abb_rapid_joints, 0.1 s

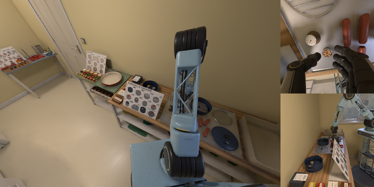R joints 8 41 -26 128 47 26 67, 474 -240 80, -5 6 -100, -77 -63 0, 38, tips 0 -32 176, 30 30 178, 0 30 178, -30 30 178. Torso joints 602. Base. Camera 18 193 932, 66 -9 -74, -13 -99 0
MoveAbsJ [8.3,41.0,-26.3,127.7,46.5,26.0,67.4], vmax, fine, tool0;
g_MoveTo 38.3;
Set_thumb [0.0,-32.1,176.1];
Set_index [30.3,29.9,178.2];
Set_middle [0.0,29.5,178.1];
Set_ring [-30.3,30.0,178.1];
Set_torso [602.4];
Set_base [0.0,0.0,0.0];

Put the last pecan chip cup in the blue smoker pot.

MoveAbsJ [8.3,41.2,-26.2,127.6,46.6,26.0,67.4], vmax, fine, tool0;
g_MoveTo 39.2;
Set_thumb [0.0,-32.7,176.1];
Set_index [30.3,30.0,178.3];
Set_middle [0.0,30.5,178.0];
Set_ring [-30.3,29.8,178.0];
Set_base [0.2,0.0,0.0];
